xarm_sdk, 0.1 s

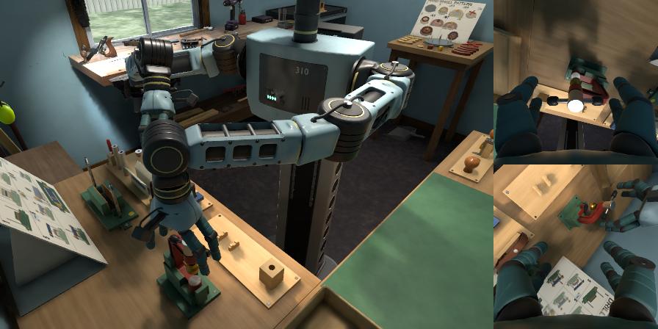R 469 -135 267, 44 37 -82, 67 48 57, 78, tips 18 -47 131, 19 47 131, -19 48 131, -19 -47 131. L 598 44 186, 1 0 -100, 11 -99 0, 107, tips 19 62 131, 19 -62 131, -19 -62 131, -19 62 131. Base. Camera 858 373 657, -67 -47 -57, -57 82 0
right.set_servo_cartesian([468.8, -135.0, 267.1, 145.1, -1.8, 127.1])
right.set_gripper_position(597)
right.move_thumb(18.5, -47.4, 130.9)
right.move_index(18.6, 47.2, 130.9)
right.move_middle(-18.6, 47.6, 131.3)
right.move_ring(-18.6, -47.3, 131.2)
left.set_servo_cartesian([597.9, 44.3, 185.5, -180.0, -0.5, 6.4])
left.set_gripper_position(815)
left.move_thumb(18.8, 61.6, 131.0)
left.move_index(18.6, -61.7, 131.2)
left.move_middle(-18.6, -62.2, 131.4)
left.move_ring(-18.6, 62.0, 130.9)
base.move(0.0, 0.0, 0.0)

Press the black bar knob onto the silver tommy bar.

right.set_servo_cartesian([465.7, -136.6, 269.3, 145.1, -0.4, 127.4])
right.set_gripper_position(599)
right.move_thumb(18.5, -48.0, 131.5)
right.move_index(18.6, 47.6, 130.9)
right.move_middle(-18.6, 47.3, 131.3)
right.move_ring(-18.6, -47.8, 130.6)
left.set_servo_cartesian([598.2, 44.7, 181.6, -179.9, -0.3, 6.2])
left.set_gripper_position(818)
left.move_thumb(18.7, 61.4, 130.8)
left.move_index(18.6, -62.5, 130.8)
left.move_middle(-18.6, -62.3, 131.3)
left.move_ring(-18.6, 62.0, 131.5)
base.move(-0.1, -0.1, 0.0)
